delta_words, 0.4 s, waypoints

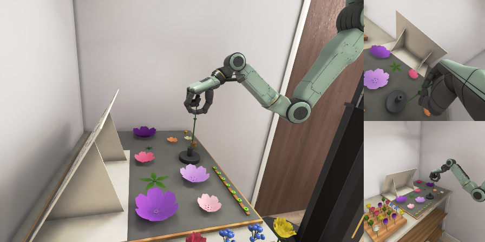R 71 191 695, -12 99 -3, -96 -12 -25, 0, tips 23 45 128, 26 64 131, 8 52 81, -14 50 72. Base. Camera 391, 3 31 95, 100 -9 0

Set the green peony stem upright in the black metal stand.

R left 8 up 8 near 30 tipaway 0t500502499i500498499m500501499r500500500
